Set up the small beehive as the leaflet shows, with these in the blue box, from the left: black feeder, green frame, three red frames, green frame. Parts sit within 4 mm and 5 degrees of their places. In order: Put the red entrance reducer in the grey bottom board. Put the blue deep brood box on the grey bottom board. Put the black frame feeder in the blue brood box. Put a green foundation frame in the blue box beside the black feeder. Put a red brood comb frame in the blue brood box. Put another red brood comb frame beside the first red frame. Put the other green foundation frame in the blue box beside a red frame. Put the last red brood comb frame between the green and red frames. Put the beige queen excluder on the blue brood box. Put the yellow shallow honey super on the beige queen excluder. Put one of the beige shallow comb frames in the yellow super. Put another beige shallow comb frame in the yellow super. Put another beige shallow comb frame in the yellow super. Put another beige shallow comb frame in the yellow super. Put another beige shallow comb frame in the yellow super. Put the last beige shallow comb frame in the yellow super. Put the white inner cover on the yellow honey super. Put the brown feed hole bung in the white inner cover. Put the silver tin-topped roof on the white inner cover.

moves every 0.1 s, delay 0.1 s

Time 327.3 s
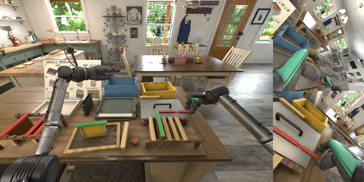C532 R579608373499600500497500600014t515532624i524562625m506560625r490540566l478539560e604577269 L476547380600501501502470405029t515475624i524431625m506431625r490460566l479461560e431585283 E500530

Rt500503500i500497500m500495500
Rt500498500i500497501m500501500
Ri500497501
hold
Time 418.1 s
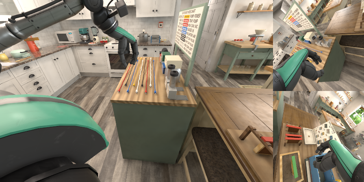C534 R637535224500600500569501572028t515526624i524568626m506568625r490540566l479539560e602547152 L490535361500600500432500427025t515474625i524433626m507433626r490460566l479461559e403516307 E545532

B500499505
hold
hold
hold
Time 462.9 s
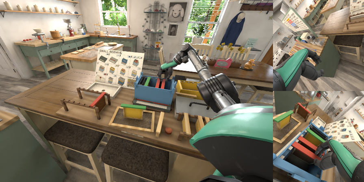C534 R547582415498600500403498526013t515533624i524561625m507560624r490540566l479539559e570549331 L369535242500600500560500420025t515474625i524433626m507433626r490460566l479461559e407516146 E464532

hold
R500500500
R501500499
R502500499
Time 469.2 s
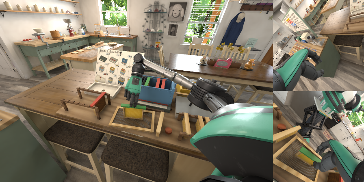C534 R498592364482598501489499401031t515524625i523570625m506571625r490540566l479539560e564554332 L369535241500600500560500420025t515474625i524433626m507433626r490460566l479461559e407516146 E464532

R500514500
R500508500
hold
R500500499
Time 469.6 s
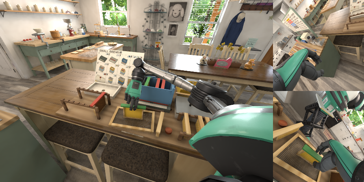C534 R498596364482598502489500401031t515524625i523570625m506571625r490540566l479539560e564555331 L369535241500600500560500420025t515474625i524433626m507433626r490460566l479461559e407516146 E464532

hold
R500500500t500504500i500498500m500498500
Rt500506500i500492500m500492500
Ri500491500m500490500
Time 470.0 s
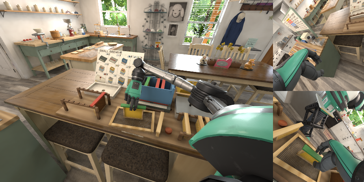C534 R498596364482598502489500401026t515527625i523568625m506568625r490540566l479539560e564555331 L369535241500600500560500420025t515474625i524433626m507433626r490460566l479461559e407516146 E464532

Rt500505500i500495500m500495500
hold
Rt500505498i500499499m500500499r500500499l500500499
Rt501508497i500496498m500497498r500500497l500500497
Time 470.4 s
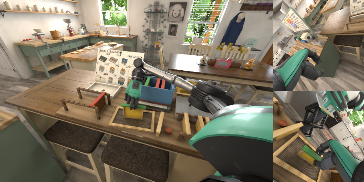C534 R498596364482598502489500401018t515530625i524563625m506563625r490540566l479539560e564555331 L369535241500600500560500420025t515474625i524433626m507433626r490460566l479461559e407516146 E464532

Rl501500497
Rm500496499r500500497
Rr500500497l501501497
hold
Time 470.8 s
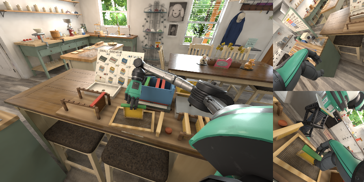C534 R498596364482598502489500401016t515531624i524562625m506563625r490540562l479539556e564555331 L369535241500600500560500420025t515474625i524433626m507433626r490460566l479461559e407516146 E464532

Ri499496500r500500497
Rr500500497l500500498
R500498500
R500490500
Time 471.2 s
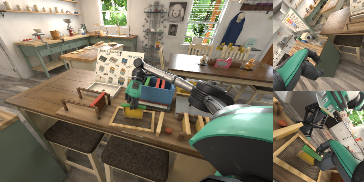C534 R498596364482598502489500401016t515531624i524562626m506563625r491540559l479540553e564555331 L369535241500600500560500420025t515474625i524433626m507433626r490460566l479461559e407516146 E464532

R500481500r499501498l500501498
R502475501
R505473503500501500500
R509476505500507500500r500502499l500501499
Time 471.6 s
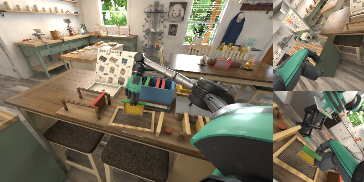C534 R499586365482598502488500401016t515531624i524562626m506563625r490541557l479541552e564552332 L369535241500600500560500420025t515474625i524433626m507433626r490460566l479461559e407516146 E464532

R512478508500513500500
R516476511500516500500
R519473513500517500500
R520472514500518500500e516486496
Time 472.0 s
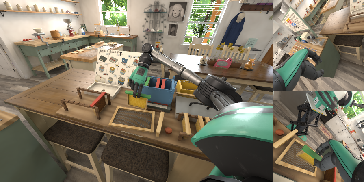C534 R505576369483598506467500406016t515531624i524562626m506562625r490542556l478542551e570548331 L369535241500600500560500420025t515474625i524433626m507433626r490460566l479461559e407516146 E464532

R520471514500518500500
R520471514500518500500
R520472514501518500500
R520472514501518500500
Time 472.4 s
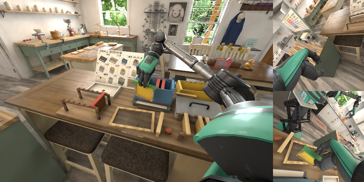C534 R514564376485598511442500418016t515531624i524562626m506562625r490542556l478542551e576543329 L369535242500600500560500420025t515474625i524433626m507433626r490460566l479461559e407516146 E464532

R520472514500517500500
R520474514500517500500
R520478514501518500500
R520483514501518500500
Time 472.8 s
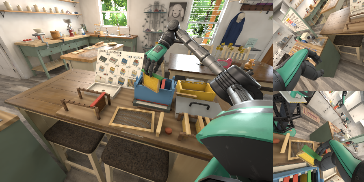C534 R523553382488598514423500436016t515531624i524562626m506562625r490542556l478542551e579540327 L369535242500600500560500420025t515474625i524433626m507433626r490460566l479461559e407516146 E464532

R520488514500517500500
R520493514500517500500
R520496514501518500500
R520500514501518500500
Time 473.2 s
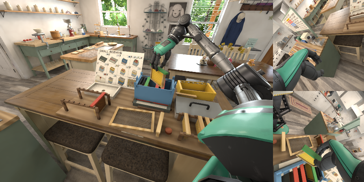C534 R532550388493598517409500459016t515531624i524562626m506562625r490542556l478542551e583538325 L369535242500600500560500420025t515474625i524433626m507433626r490460566l479461559e407516146 E464532

R520502514501518500500
R520503514501518500500
R519504514500517500500
R519504514500517500500
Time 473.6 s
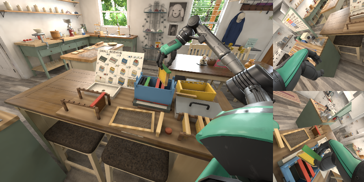C534 R540551395497598518401500485016t515531624i524562626m506562625r490542556l478542551e588538322 L369535242500600500560500420025t515474625i524433626m507433626r490460566l479461559e407516146 E464532

R520504515501518500500
R520504514501518500500
R520504514501517500500t500506499i499495498r500501499
R517504512500516500500
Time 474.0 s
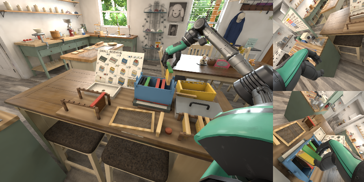C534 R549553401502598518401500512016t515531624i524562625m506562625r490542556l478542551e592537319 L369535242500600500560500420025t515474625i524433626m507433626r490460566l479461559e407516146 E464532

R514503510500514500500
R509506507501509499500
R505508503
R502506501
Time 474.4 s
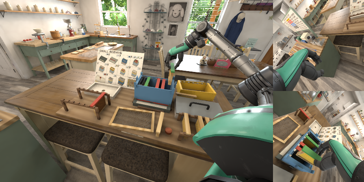C534 R553556404505598518403500526016t514530624i523561625m506562625r490543556l478542551e594537317 L369535242500600500560500420025t515474625i524433626m507433626r490460566l479461559e407516146 E464532

hold
hold
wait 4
R499499499
hold
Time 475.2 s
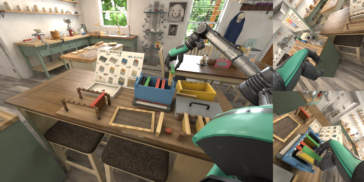C534 R553556404505598518403500525016t514530624i523561625m506562625r490543556l478542551e594537317 L369535242500600500560500420025t515474625i524433626m507433626r490460566l479461559e407516146 E464532

hold
hold
R499504499499502501500
R498510497498504502500
R498518498499503502500
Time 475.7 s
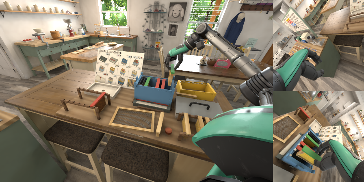C534 R553558404504598517404500527016t514530624i523561625m506562625r490543556l478542551e595537316 L369535242500600500560500420025t515474625i524433626m507433626r490460566l479461559e407516146 E464532

R499525499t502507498i500497499
R500532500
R501534500
R500530500
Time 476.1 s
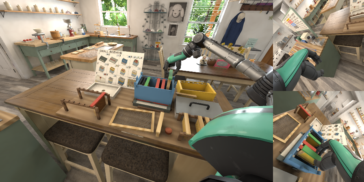C534 R552570404504599516404499529016t515531624i524562625m506562625r490543556l478542551e598537313 L369535242500600500560500420025t515474625i524433626m507433626r490460566l479461559e407516146 E464532

R500523500
R500517500
R500512500
hold
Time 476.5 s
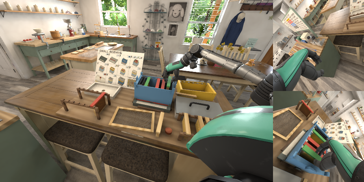C534 R552579404503599516404498529016t516531624i524562625m506562625r490543556l478542551e599537312 L369535242500600500560500420025t515474625i524433626m507433626r490460566l479461559e407516146 E464532

R501501499
hold
R500499500
hold
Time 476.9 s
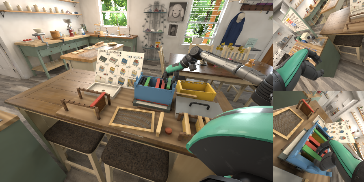C534 R552580404503599516404498529016t516531624i524562625m506562625r490543556l478542551e599537312 L369535242500600500560500420025t515474625i524433626m507433626r490460566l479461559e407516146 E464532

hold
hold
R500500500500498500500
R501500501500497500500
R501500501500498500500
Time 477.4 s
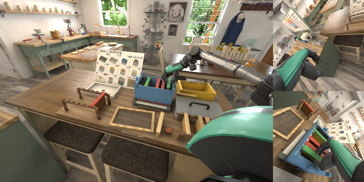C534 R552580404503599517404498527016t516531624i524562625m506562625r490543556l478542551e598537313 L369535242500600500560500420025t515474625i524433626m507433626r490460566l479461559e407516146 E464532

R500500500500499500500
hold
hold
Rt500503499i500498499m500498499
Rt499500500i500499500m500499500
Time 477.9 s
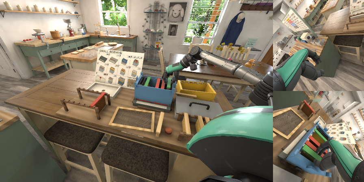C534 R552580404503599517403498526017t515530624i524562625m506562625r490543556l478542551e598538313 L369535242500600500560500420025t515474625i524433626m507433626r490460566l479461559e407516146 E464532

Rt500499500i500501500m500501500
Rt500499500i500502500m500502500
Rt500498500i500503500m500503500
hold
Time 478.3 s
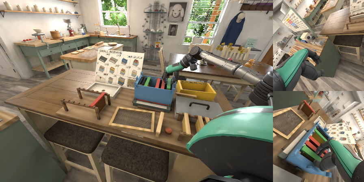C534 R552580404503599517403498526020t515529624i524564625m506564625r490543556l478542551e598538313 L369535242500600500560500420025t515474625i524433626m507433626r490460566l479461559e407516146 E464532

Rt500499500i500502500m500502500r500498504l500498504
Ri500502500m500502500r500499503l500499503
Rt500499500r500498507l501498506
Rr500499504
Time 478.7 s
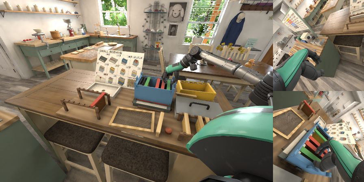C534 R552580404503599517403498526024t515528624i524566625m506566625r490541559l478540554e598538313 L369535242500600500560500420025t515474625i524433626m507433626r490460566l479461559e407516146 E464532

R500499500l500500503
Rr500500502l500500502
R500499500r500500502l500500502
R500498500
R500492500r500500502
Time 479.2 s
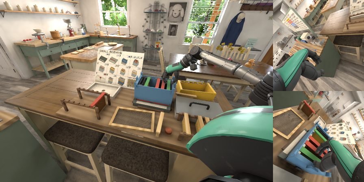C534 R552580404503599517403498526025t515527624i524567625m506567625r490540564l479539558e598538313 L369535242500600500560500420025t515474625i524433626m507433626r490460566l479461559e407516146 E464532

R500484500r500500502l500500501
R500481500
R500482500
R500488500
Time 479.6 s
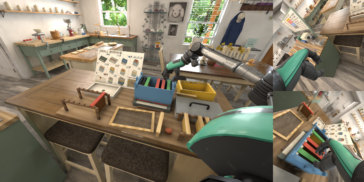C534 R552573404503599517403498526025t515527624i524567625m506567625r490540566l478539560e598537314 L369535242500600500560500420025t515474625i524433626m507433626r490460566l479461559e407516146 E464532

R500494500
hold
hold
hold
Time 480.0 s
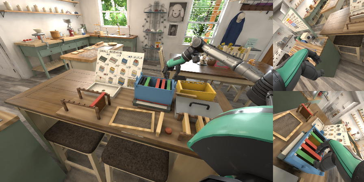C534 R552571404503599517403498526025t515527624i524567625m506567625r490540566l478539560e597537314 L369535242500600500560500420025t515474625i524433626m507433626r490460566l479461559e407516146 E464532

hold
R489499497t500496500i500504500m500504500
R477497495499500500500
R465496492498500500500t500497500
R456495490498500501500
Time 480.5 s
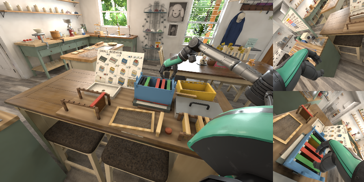C534 R543570402503599515403499526032t515523624i524570625m506570625r490540566l478539560e596538315 L369535242500600500560500420025t515474625i524433626m507433626r490460566l479461559e407516146 E464532

R452494489498500501500e491503509
R451494489498500501500e487503512
R451493490498500501500e484503514
R452495489498500501500e482507514
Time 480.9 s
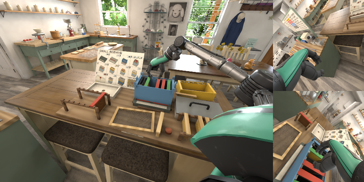C534 R523568397502599512403499526032t515523624i524570625m506571625r490540566l478539560e590540320 L369535242500600500560500420025t515474625i524433626m507433626r490460566l479461559e407516146 E464532

R452495489498500501500e480505515
R452496489498500501500e478504515
R452499489498500501500
R452504489
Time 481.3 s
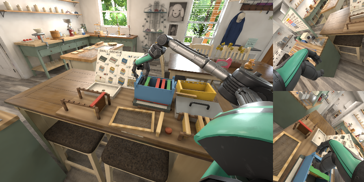C534 R502566392501600508404499526032t515523624i524571625m506571625r490540566l478539560e581542326 L369535242500600500560500420025t515474625i524433626m507433626r490460566l479461559e407516146 E464532

R453511490498500500500
R454516490498500501500
R455518490498500501500
R456519490
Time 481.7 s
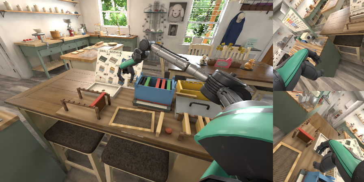C534 R482572387501600505404500527032t515523624i524571625m506571625r490540566l478539560e569546331 L369535242500600500560500420025t515474625i524433626m507433626r490460566l479461559e407516146 E464532

R456519490499500501500
R456520490498500501500e472506506
R455520489498499501500
R456518490499500501500
